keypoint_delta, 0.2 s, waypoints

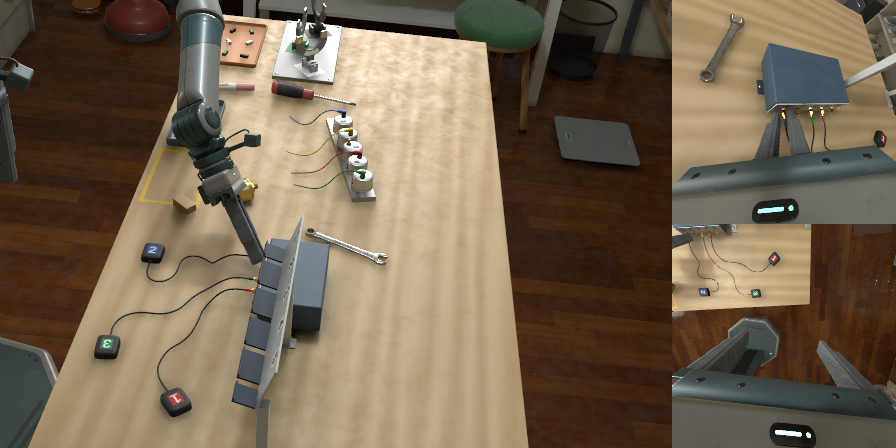R -402 746 930, 0 100 0, -27 0 -96, 128. L -60 1101 1267, 46 76 -45, -8 -48 -88, 14. Camera 1136, 5 63 78, 100 -8 0

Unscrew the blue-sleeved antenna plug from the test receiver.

R500500499500500500500501500 L495489442510542614509506613
